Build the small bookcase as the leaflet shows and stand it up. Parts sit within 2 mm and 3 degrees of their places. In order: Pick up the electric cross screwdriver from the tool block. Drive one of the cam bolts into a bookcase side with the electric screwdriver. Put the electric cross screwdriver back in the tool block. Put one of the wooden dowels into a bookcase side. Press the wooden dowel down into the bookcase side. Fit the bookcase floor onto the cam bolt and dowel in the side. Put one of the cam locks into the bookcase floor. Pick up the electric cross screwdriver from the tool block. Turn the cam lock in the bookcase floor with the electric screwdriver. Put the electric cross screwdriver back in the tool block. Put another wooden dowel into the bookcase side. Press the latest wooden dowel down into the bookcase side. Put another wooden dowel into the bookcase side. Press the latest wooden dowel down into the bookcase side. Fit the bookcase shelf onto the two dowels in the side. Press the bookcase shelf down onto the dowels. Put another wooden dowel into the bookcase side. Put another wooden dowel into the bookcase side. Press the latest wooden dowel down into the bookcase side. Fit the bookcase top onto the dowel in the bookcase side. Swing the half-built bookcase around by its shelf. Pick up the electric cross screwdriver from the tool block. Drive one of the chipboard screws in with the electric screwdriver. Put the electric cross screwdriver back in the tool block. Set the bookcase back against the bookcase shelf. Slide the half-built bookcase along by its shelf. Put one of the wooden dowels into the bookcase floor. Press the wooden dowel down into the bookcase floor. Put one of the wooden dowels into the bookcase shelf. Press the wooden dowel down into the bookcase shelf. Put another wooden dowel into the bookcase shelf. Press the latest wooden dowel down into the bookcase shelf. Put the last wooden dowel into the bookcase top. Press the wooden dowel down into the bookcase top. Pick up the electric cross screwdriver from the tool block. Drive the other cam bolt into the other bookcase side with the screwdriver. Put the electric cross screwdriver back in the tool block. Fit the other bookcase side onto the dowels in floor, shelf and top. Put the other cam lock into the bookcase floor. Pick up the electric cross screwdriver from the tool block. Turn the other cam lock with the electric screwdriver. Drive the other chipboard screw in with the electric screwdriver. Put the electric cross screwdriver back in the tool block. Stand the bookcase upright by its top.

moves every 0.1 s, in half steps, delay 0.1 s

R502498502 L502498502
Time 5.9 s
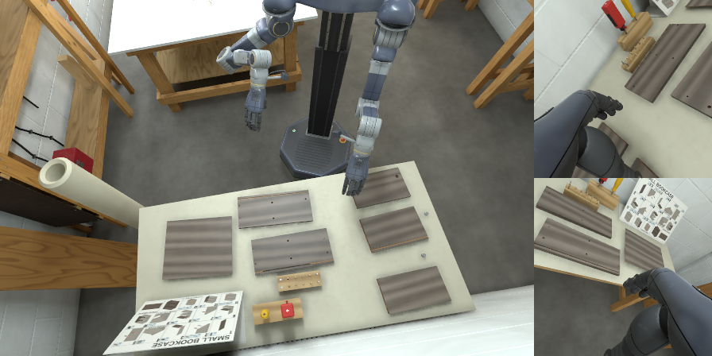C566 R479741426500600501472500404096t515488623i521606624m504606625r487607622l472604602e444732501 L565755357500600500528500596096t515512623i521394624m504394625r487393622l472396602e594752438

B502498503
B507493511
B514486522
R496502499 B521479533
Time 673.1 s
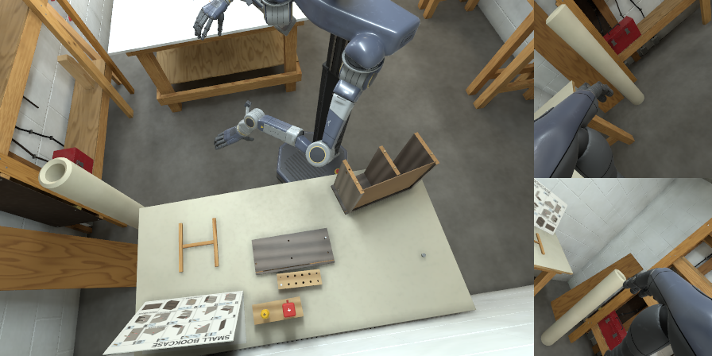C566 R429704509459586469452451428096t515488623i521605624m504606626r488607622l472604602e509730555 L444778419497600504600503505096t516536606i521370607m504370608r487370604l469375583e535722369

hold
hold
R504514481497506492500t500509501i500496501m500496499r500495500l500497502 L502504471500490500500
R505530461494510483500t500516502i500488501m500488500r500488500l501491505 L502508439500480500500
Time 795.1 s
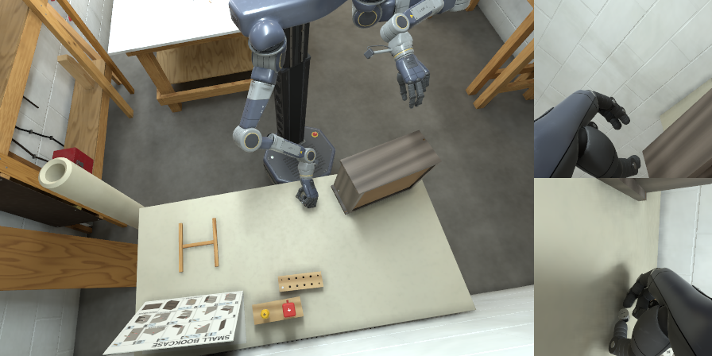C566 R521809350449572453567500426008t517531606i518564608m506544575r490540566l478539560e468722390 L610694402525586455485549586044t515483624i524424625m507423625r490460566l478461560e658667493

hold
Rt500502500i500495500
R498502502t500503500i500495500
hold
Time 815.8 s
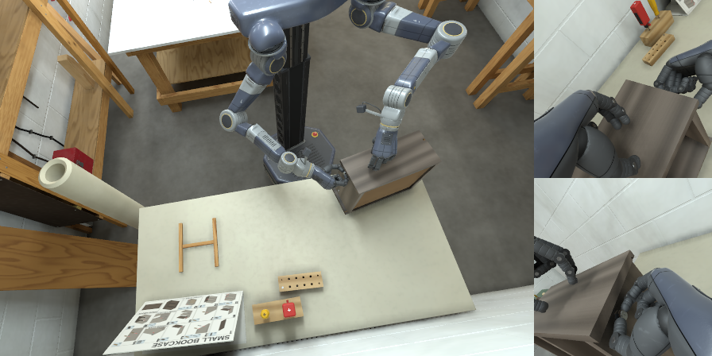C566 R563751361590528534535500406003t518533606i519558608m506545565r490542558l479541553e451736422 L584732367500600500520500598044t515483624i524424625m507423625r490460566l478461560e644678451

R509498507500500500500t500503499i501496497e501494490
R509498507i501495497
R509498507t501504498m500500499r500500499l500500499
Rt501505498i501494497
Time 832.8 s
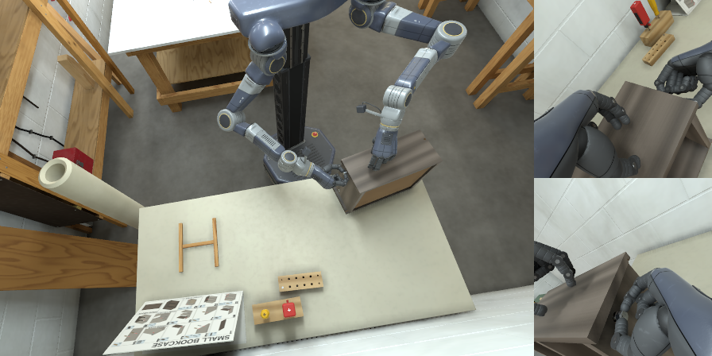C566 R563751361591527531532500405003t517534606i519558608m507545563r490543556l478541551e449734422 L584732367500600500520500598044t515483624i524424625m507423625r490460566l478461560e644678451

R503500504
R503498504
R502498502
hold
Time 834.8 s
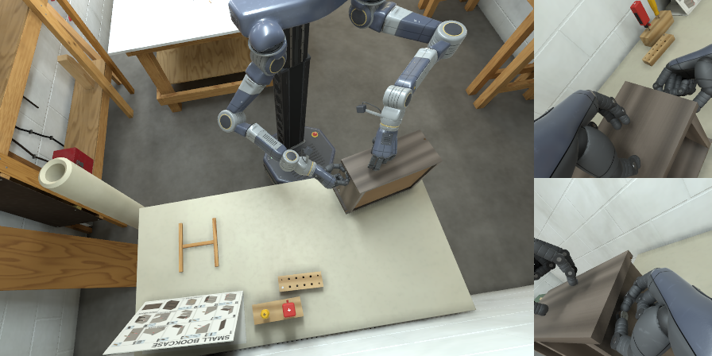C566 R564751362591527531532500405003t517533606i519558608m507545563r490543556l478541551e449735421 L584732367500600500520500598044t515483624i524424625m507423625r490460566l478461560e644678451

hold
Rt501505498
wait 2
L507508505
L509516507502500500500
L507518505
L503518504
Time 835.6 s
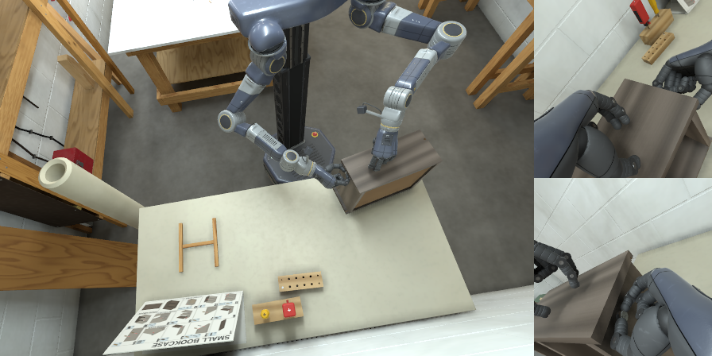C566 R564751362591527531532500405003t517533606i519558608m507545563r490543556l478541551e449735421 L586734367500600500520499598044t515483624i524424625m507423625r490460566l478461560e644680451

L501518504
L501518504e500502500
R503498506 L503520504e500502500
L503526504
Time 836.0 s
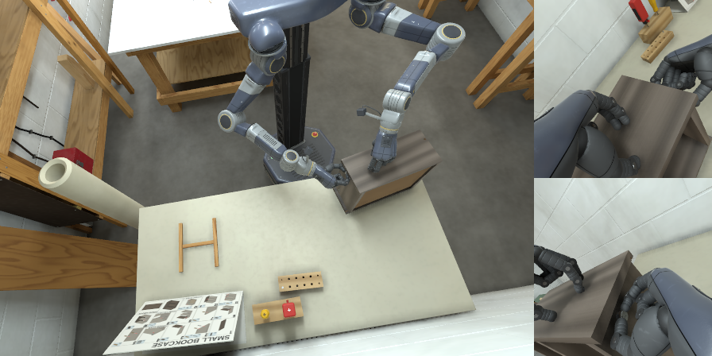C566 R564751362591527531532500405003t517533606i519558608m507545563r490543556l478541551e449735421 L585736367500600500520500598044t515483624i524425625m506424625r490460566l478461560e644680451

R505498505 Li500499500
R507498505 L503526506i500498501
hold
R507498505 Lt501498501i501497501m500498501
hold
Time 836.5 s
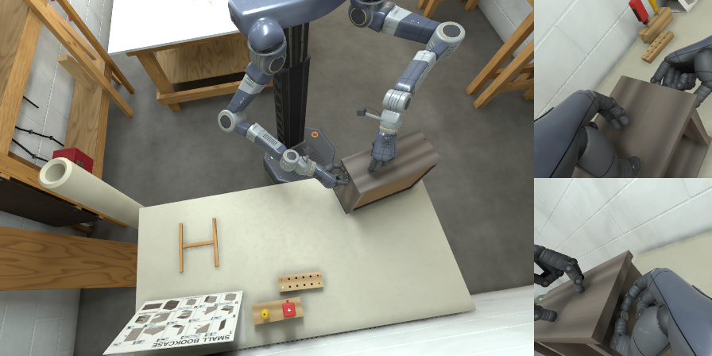C566 R565751362591527531532500405003t517533606i519558608m507545563r490543556l478541551e450735421 L585736367500600500520501598044t514484624i523426625m506424625r490460566l478461560e644680451

Li501496501
hold
Li501496500
Lt501498500i501495500m500498501
hold
Rt501504498i501493496
Rt500501499i500498499
Rt500499500i500501500 Li501496501
R507498505t500497500i500502500 Lt502497501
Rt500496501i500503500
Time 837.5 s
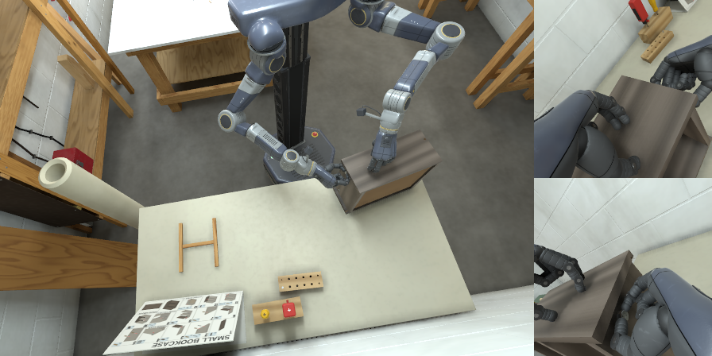C566 R565751362591527531532500405004t517533606i519559608m507545563r490543556l478541551e450735421 L585736367500600500520500598045t514483624i524424625m506424625r490460566l478461560e644680451

Rt500495502i500504501
Rt500495501i500504501 Lt502498500m500499501
Ri499504501 Li500497500
Rt500496500i499504501
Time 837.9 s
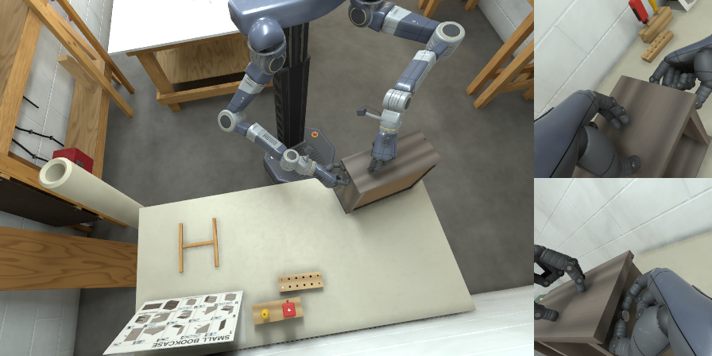C566 R565750362591527531532500405009t517529606i519561607m507545563r490543556l478541551e450735420 L585736367500600500520500598044t515483625i524423626m506423625r490460566l478461560e644680451

Rt500497501
R504500501t501497501i500503502 Li500498501
R502500502t501500501i499503501m500499512r500497510l500498508
Rt501501500i500499500m500499511
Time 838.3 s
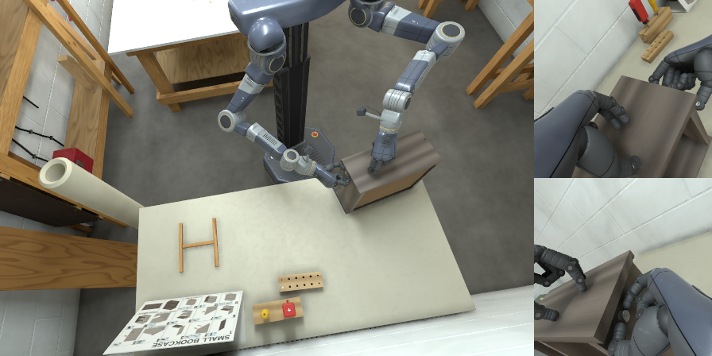C566 R565750362591527531532500405012t517527606i518564607m507544565r490542558l478541553e450735421 L585736367500600500521500598045t514483625i524423626m506424625r490460566l478461560e644680451

R500500500t500504499i500496499m500499506r500499505l500499505 L503528506502498500500t503497500
R498502498t501507498i501493498m500500497r500500497l501501498 Li500499500
R496502497i501496498m500500497r500500497l501501497
R492500497t500499501i499504501m499500502r500500502l500500502
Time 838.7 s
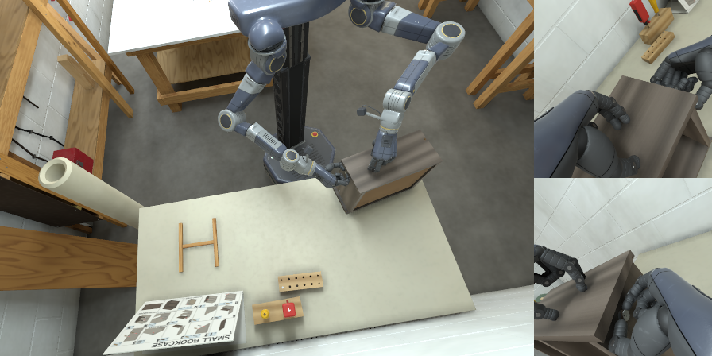C566 R564750362591527531532500405004t518533605i518560606m507543570r490540562l479540556e450735421 L585736367499600499520501598045t515483624i524422626m506423625r490460566l478461560e644681451

R490500497i499506502m499500505l500500502
R492500497m500499503 Li499500500
R491500495i500502501m500500502r500500502l500500501
R491500495i500499499
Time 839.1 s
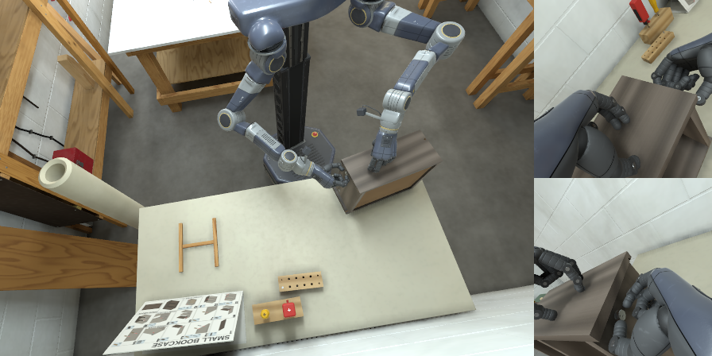C566 R562750362591527531532500405009t517530606i518566608m506543574r490540565l479540558e449735422 L585736367500600499520501598045t514483624i524422626m506423625r490460566l478461560e644681451

Ri500499499 Lt504498500i500501499
Rl500499501
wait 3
Li500500501
R502502500 Lm499499502
hold
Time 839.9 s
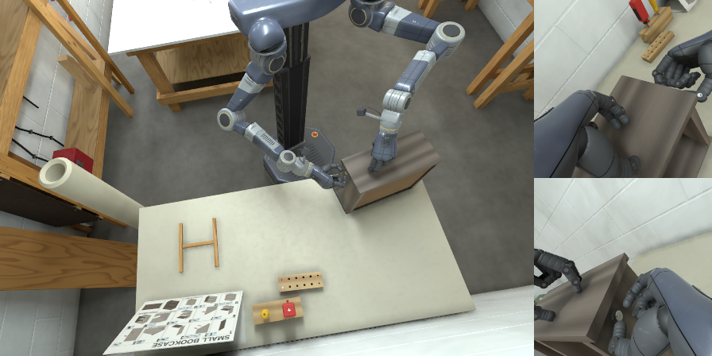C566 R562750361591527531532500405010t517530606i518565608m506543574r490540566l478539560e449735422 L585736367500600500520500598045t515483624i524423625m506423625r490460566l478461560e644680451

hold
hold
R497502504 Lt504497501
R493504511
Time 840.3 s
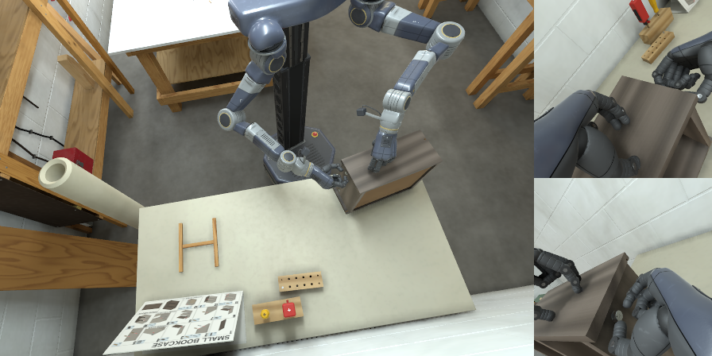C566 R561751362591527531532500405010t517530606i518565608m506543574r490540566l478539560e449735423 L585736367500600499520501598044t515483624i524424626m506424625r490460566l478461560e644681451

R492502517e490500515
R494500517e490498513 Lt505497500
R497500510e493498509
R501502508e497498504 Lt505497500m500499501
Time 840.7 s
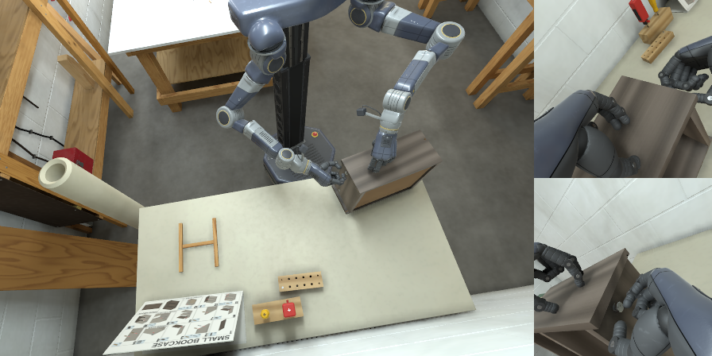C566 R560751365591527531532500405010t517530606i518565608m506543574r490540566l478539560e447735426 L585736367500600499520501598044t515483624i524424626m506424625r490460566l478461560e644680451

R505502505
R506500501
R506500501 Li500500499
R506500501
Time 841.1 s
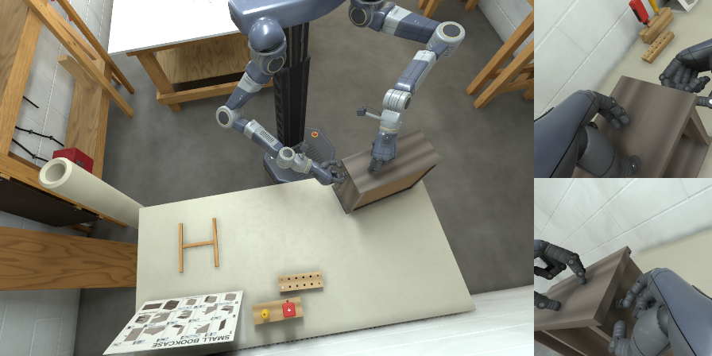C566 R561751366591527531532500405010t517530606i518565607m506543574r490540566l478539560e447735425 L585736367500600499520501598044t515483624i524424625m506424625r490460566l478461560e644680451

R508500503
R511500505
R513500506i500500501 Li500500501
R513500506
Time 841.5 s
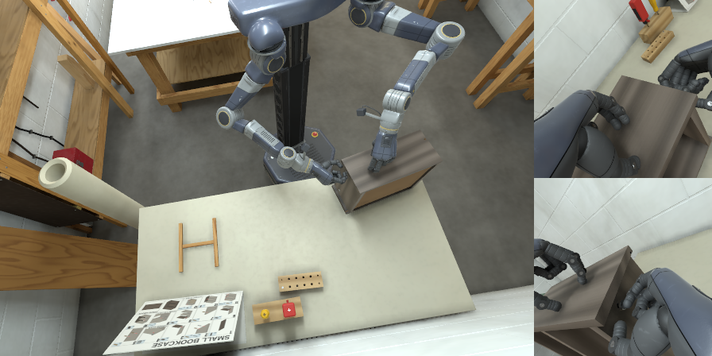C566 R562751366591527530532500405009t517530606i518564606m506543574r490540566l478539560e448735424 L585736367500600500520500598045t515483624i524423625m506424625r490460566l478461560e644680451

R515500508
R515500508i499501502
R513500508 Lt506496500
Ri499502503 Lm500498501
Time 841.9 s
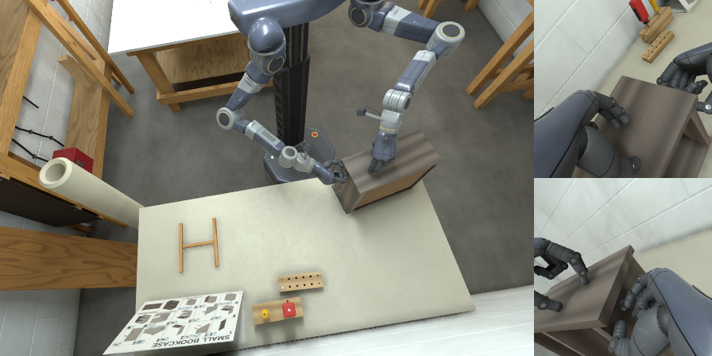C566 R563751366592527530531500405009t517530606i518564606m506543574r490540566l478539560e448735424 L585736367500600500520500598044t515483624i524424625m506424625r490460566l478461560e644680451

hold
Ri499502503 Lt506495500
Rt500499500
hold
R509502507500498500500i499503503 L501526506
R505502505 L501520506m500497501
R496500503i499503504 L501512506
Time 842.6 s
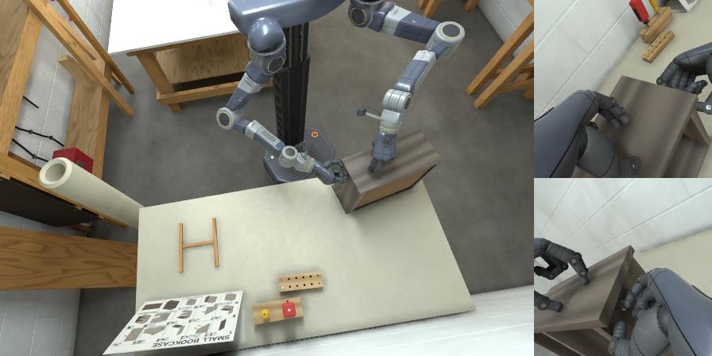C566 R563751366592526530531500405010t517529606i518564607m506543574r490540566l478539560e448735424 L586736367500600500520500598044t515483624i524424625m506424625r490460566l478461560e644680451

R486500498i499503503 L503500506
R477500493 L503486506
R471500492i500499499 L501468504t497502500
R471498492i500498498 L497456504t495503500m500501500
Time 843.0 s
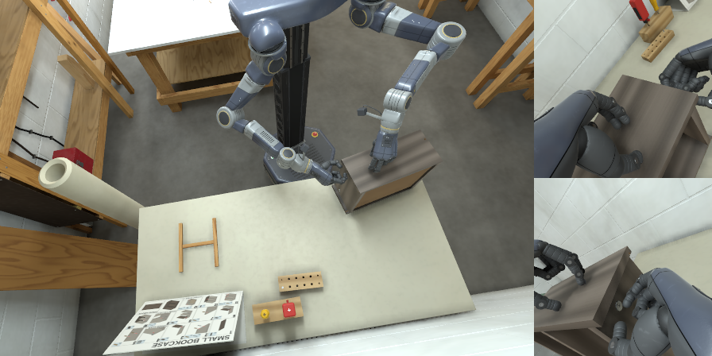C566 R560751365591527531532500405011t517529606i517567610m506543574r490540566l478539560e447735427 L586734367500600500520500598041t520479625i524424626m506421626r490460566l478461560e644679452

R481498496e494496503 L497470504t495504500m500502499
R492500501i500499498 L501488504
hold
hold
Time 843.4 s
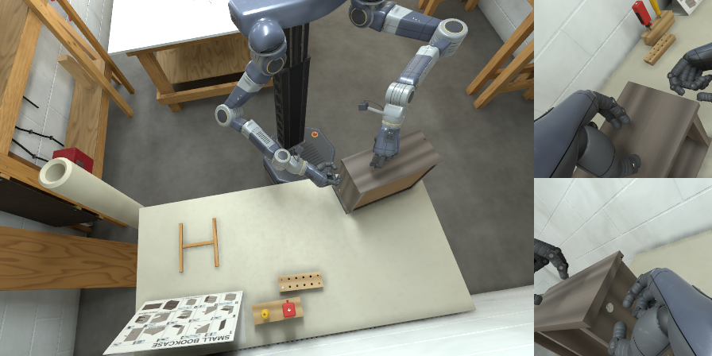C566 R556751364591527531532500405010t517529606i517565608m506543574r490540566l478539560e446735428 L586729367500600500520500598044t515482624i524424626m506423625r490460566l478461560e644677452

L500500502
hold
R501498504
R499498506
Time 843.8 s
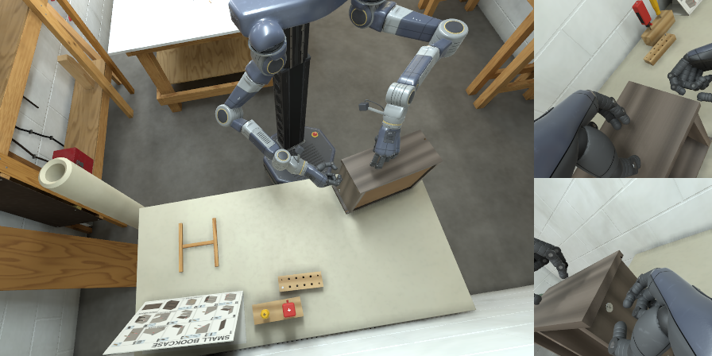C566 R557751364591527531532500405010t517529606i518565608m506543574r490540566l478539560e446735428 L586729367500600500520500598044t515483624i524424626m506423625r490460566l478461560e644677452

hold
hold
hold
R485492496
R471484492
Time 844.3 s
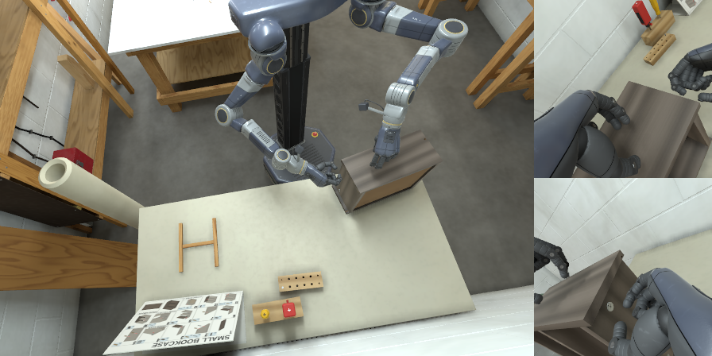C566 R556751364591527531532500405010t517529606i518565608m506543574r490540566l478539560e445734428 L586729367500600500520500598044t515483624i524424626m506423625r490460566l478461560e644677451

R466480490
R471482492
R481490496
R494496499
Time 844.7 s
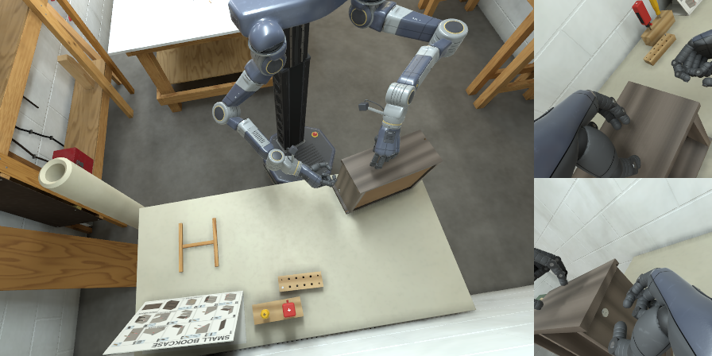C566 R549747361591527531532500405010t517529606i518565608m506543574r490540566l478539560e443732429 L586729367500600500520500598044t515483624i524424626m506423625r490460566l478461560e644677452

hold
hold
Ri500500501
Rt501498504i499504506m500501503
Rt501490513i499516515m499505522r499499513l501499504
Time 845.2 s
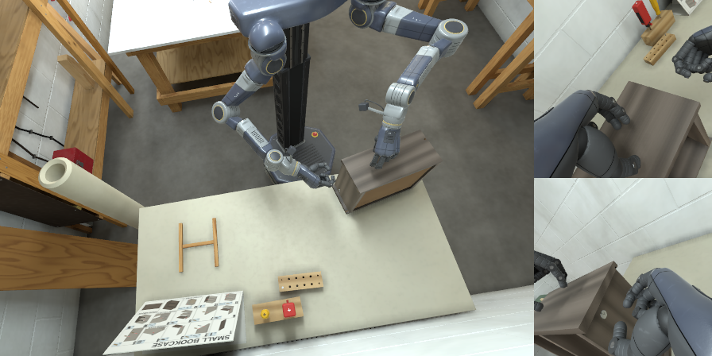C566 R549747361591527531532500405011t517529606i517565608m506543575r490540566l478539560e443732429 L586729367500600501520499598044t515483624i524424626m506423625r490460566l478461560e644677452

Rt501472518i501530516m498527543r498511539l501500525
Rt497464512i503531510m498552545r497545553l497524546
Rt499471504i502520502m499551527r498560541l493554541
Rt498485499i503507500m500533508r499550516l493559518
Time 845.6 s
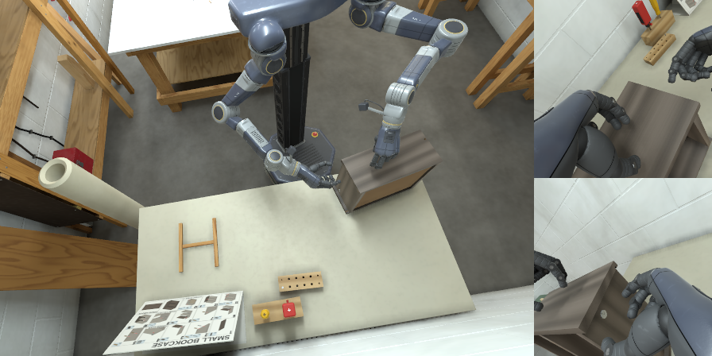C566 R549747361591527531532500405077t517498624i518599626m504579623r488564616l478548599e443732429 L586729367500600500520500598044t515483624i524424626m506423625r490460566l478461560e644677452

Ri502504499m500516500r500528500l495542496
Rt499498500m500509500r500513498l500515495
Rt499499500l500507497
Rl500503498
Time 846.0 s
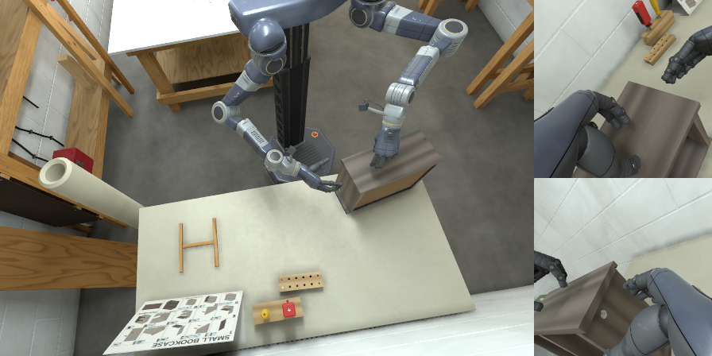C566 R549747361591527531532500405096t516488623i521605624m504605626r487605622l472601604e443732429 L586729367500600500520500598044t515483624i524424626m506423625r490460566l478461560e644677452

Rl500503498 L505494509496498499500
L515478524490494497500e518484526
L526460543483488496500e531472548
L536448558479482493500
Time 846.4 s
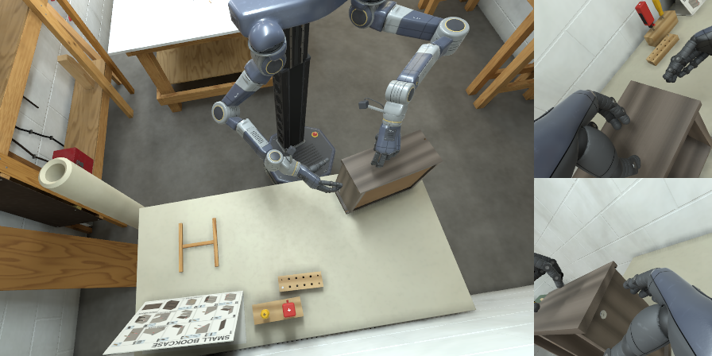C566 R549747361591527531532500405096t515488623i521605624m504606626r487607622l473601604e443732429 L588726370501600495517504599044t515483624i524424626m506423625r490460566l478461560e648674457

L541442567475480491500
L541438567473480492500
L541440565475478491500
L539440565475478491500e519482568
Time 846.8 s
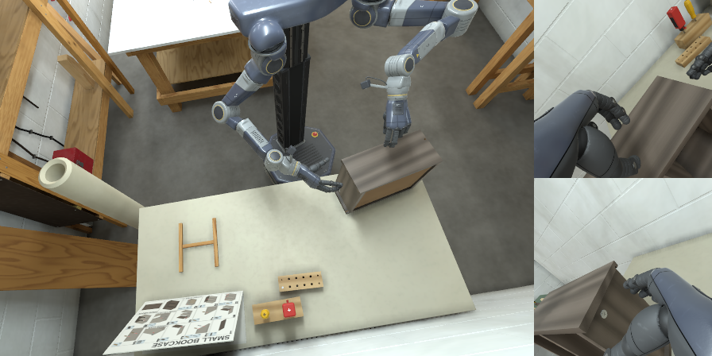C566 R549747361591527531532500405096t515488623i521605624m504606626r487607622l473601604e443732429 L597713383509597477502523597044t515483624i524424626m506423625r490460566l478461560e655669473

L539440565475480491500e516480573
L541442563475480491500e512486571
L538446559477480493500e506490564
L531456550481484494500e503492554
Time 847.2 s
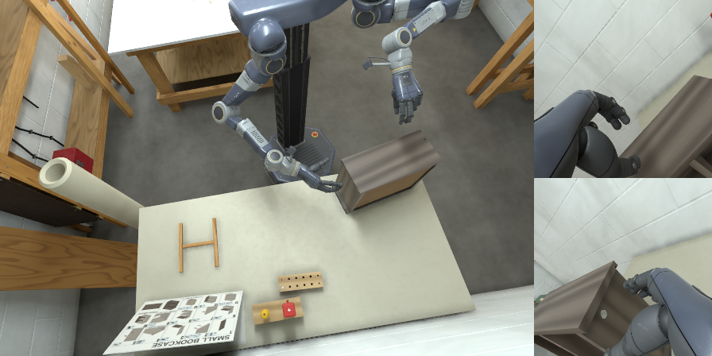C566 R549747361591527531532500405096t515488623i521605624m504606626r487607622l473601604e443732429 L606700396520590460490542590044t515483624i524424626m506423625r490460566l478461560e658666489

L521470534487490496500
L508486515
L501496504
hold
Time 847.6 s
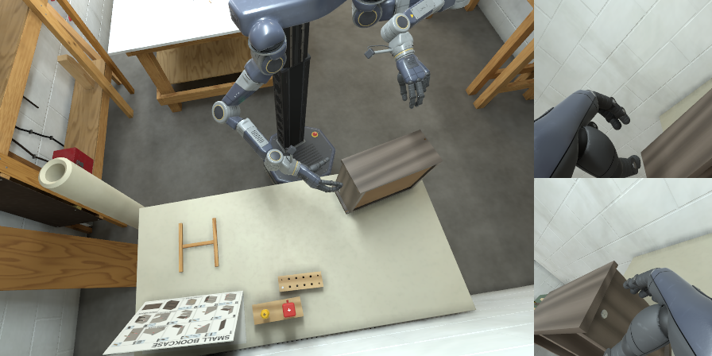C566 R549747361591527531532500405096t515488623i521605624m504606626r487607622l473602604e443732429 L610695402524586455485550586044t515483624i524424626m506423625r490460566l478461560e658666494

hold
Le499510494
Le503530490
Le504544487
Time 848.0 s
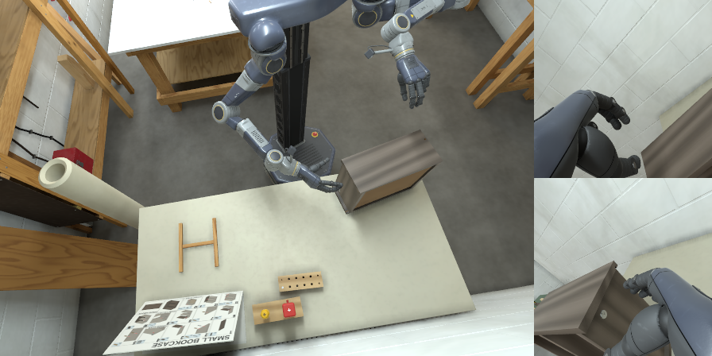C566 R549747361591527531532500405096t515488623i521605624m504606626r487607622l473602604e443732429 L610694402525586455485549586044t515483624i524424626m506423625r490460566l478461560e658669493

Le502546486
hold
hold
hold
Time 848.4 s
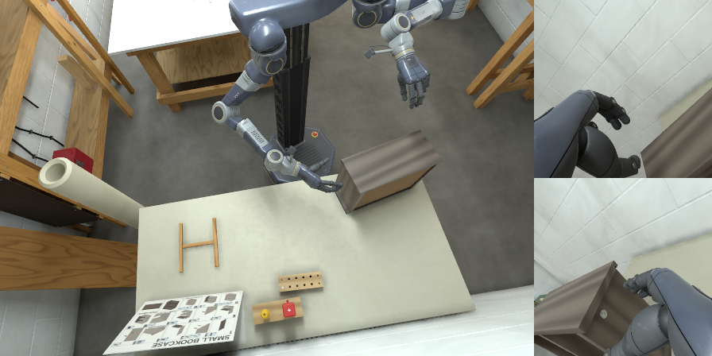C566 R549747361591527531532500405096t515488623i521605624m504606626r487607622l473602604e443732429 L610695402524586455485549586044t515483624i524424626m506423625r490460566l478461560e659674492

hold
B504497501
B512489502
B523479504
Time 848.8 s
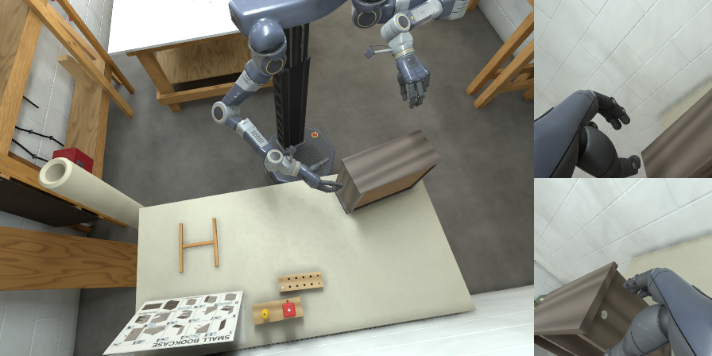C566 R550747360591527531532500405096t515488623i521605624m504606626r487607622l473602603e442732426 L610694401525586455485550585044t515483624i524424626m506423625r490460566l478461560e658674489

B532470506
B539464507
B543461508
B543461508
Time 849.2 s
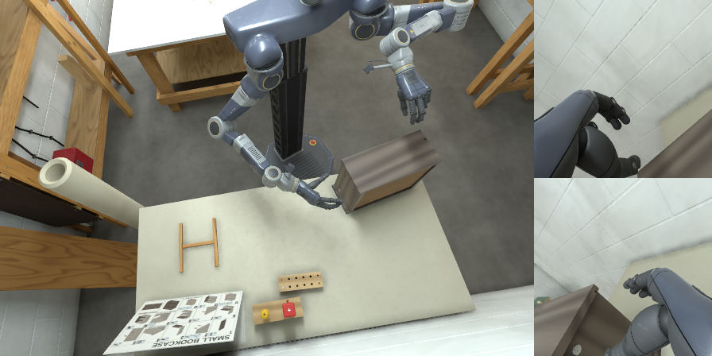C566 R546747337591527533534500406096t515488623i521605624m504606626r487607622l473602603e439733403 L606695379526586456483549585044t515483624i524424626m506423625r490460566l478461560e653674470

B541463507
B536467506
B528474506
B518483504
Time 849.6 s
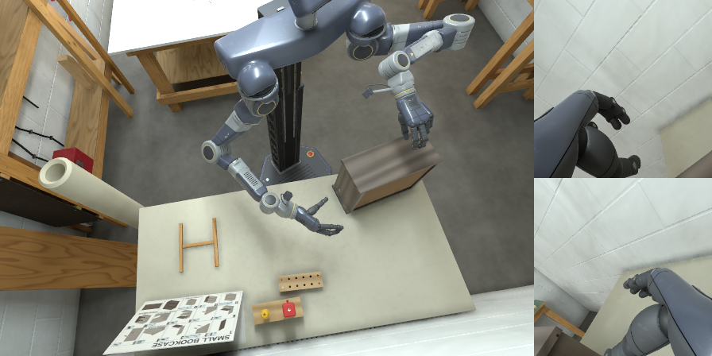C566 R545748316590526535536500407096t515488623i521605624m504606626r487607622l473602603e435732380 L603695359527586456481549585044t515483624i524424626m506423625r490460566l478461560e648674452

B508493501
hold
hold
hold
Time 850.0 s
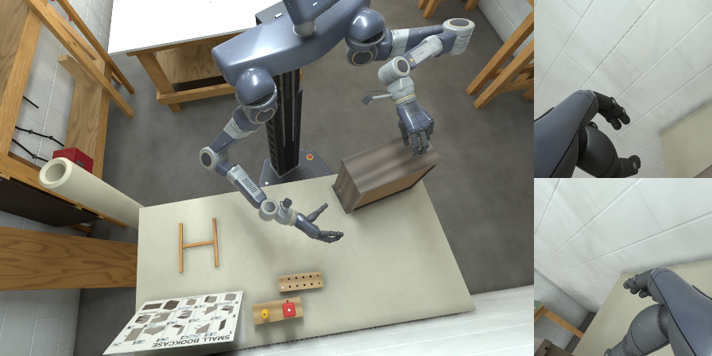C566 R545747315590527535536500407096t515488623i521605624m504606626r487607622l473602603e435732378 L603694359527586456481549585044t515483624i524424626m506423625r490460566l478461560e648674450

hold
hold
hold
hold
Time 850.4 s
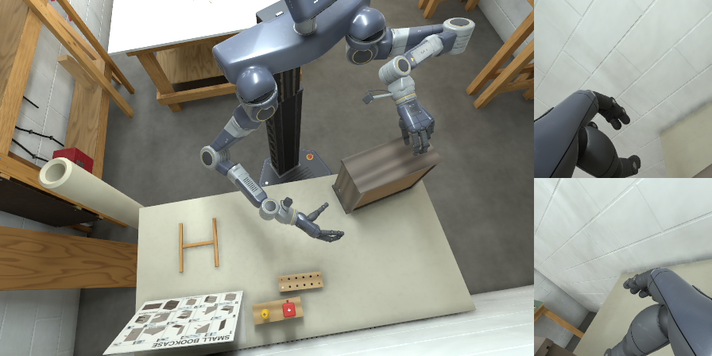C566 R545747314590527535536500407096t515488623i521605624m504606626r487607622l473602603e435732377 L603695357527586456481549585044t515483624i524424626m506423625r490460566l478461560e648674450

hold
hold
R488488483497500510500t500505501i500497501m500497499r500497500l500497502
R476478459493502521500t500514501i500489501m500489499r500488500l500490505
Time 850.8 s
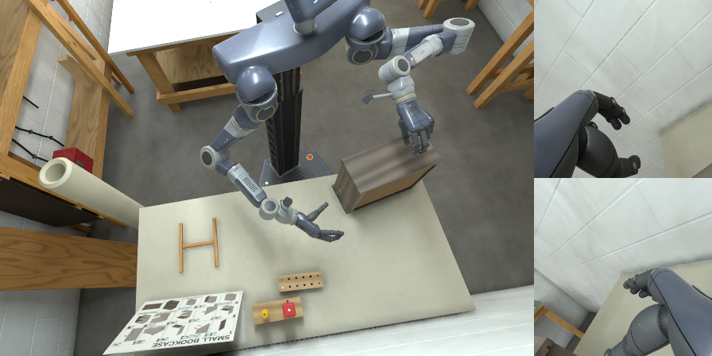C566 R544747313589530535536501407096t515489623i521605625m504605626r487606622l473602604e433730375 L603694358527586456481549585044t515483624i524424626m506423625r490460566l478461560e648674450

R468468444490502528500t500515501i500489501m500489500
R465462436490504532500i500489500m500487501r500489500l500490504e463392418
R463460432488504534500i501490499m500489500r500489500l500496502e471380419
R463462432488504534500i500496500m500495500r500496500l500496501
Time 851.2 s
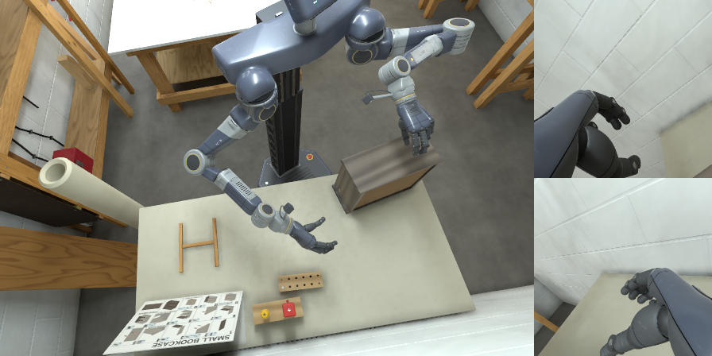C566 R536740299580552530534502406070t515505626i521590625m504589626r487591622l472590609e426708359 L603695357527586456481549585044t515483624i524424626m506423625r490460566l478461560e648674450

R465466432488504534500t500502498i500496500m500496500r500496500
R464474430489502536500t500499500i500496500m500497500r500498500
R462486428489502536500t500504501i500493500m500496500
R460492429489504536500t500502500i501500500m500499500e525430458
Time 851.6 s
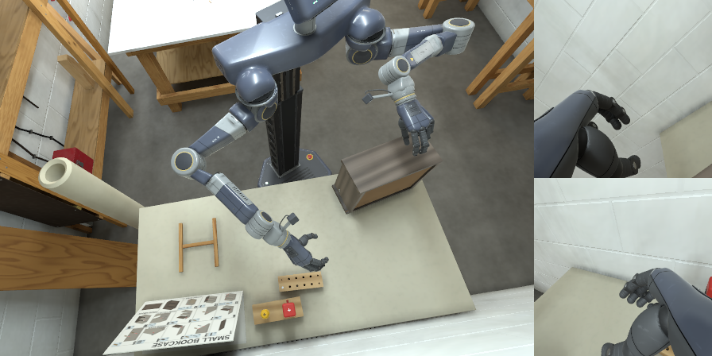C566 R527736283563574523531503405064t515505625i521584625m504585625r487587622l473584610e427689347 L603695358527586456481549585044t515483624i524424626m506423625r490460566l478461560e648674450

R460494429487504536500t500507500i500499500e531434460
R462496428486504534500t500499499i500503500m500501500e533442461
R462504430488504534500t500500499e538454465
R464510430489504536500t500499500e542464466
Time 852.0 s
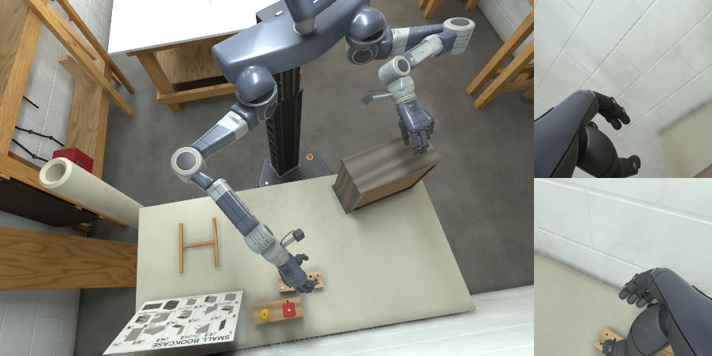C566 R517736266542589514528502404062t515508624i521585625m504585625r487587622l473584610e434676340 L603695358526586456481549585044t515483624i524424626m506423625r490460566l478461560e648674450

R464518430489504536500e550472463
R465524432489504536500
R465526434487502536500
R467526436486502534500
